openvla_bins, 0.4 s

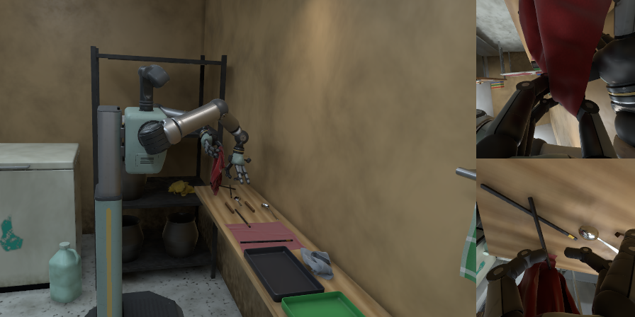R -31 114 2178, -21 97 9, 66 21 -72, 25, tips 0 -22 129, 23 102 130, 0 20 131, -23 101 131. L -104 -28 2111, 46 63 -63, 88 -23 41, 0, tips 0 4 144, 23 3 145, 0 -11 150, -23 1 145. Base. Camera 691, 6 -97 -23

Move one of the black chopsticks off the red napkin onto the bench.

122 133 137 133 116 125 51 128 128 128 128 128 128 128 128 128 128 128 128 128 128 128 136 117 118 0 128 128 128 128 128 128 128 128 128 128 128 128 128 128 128
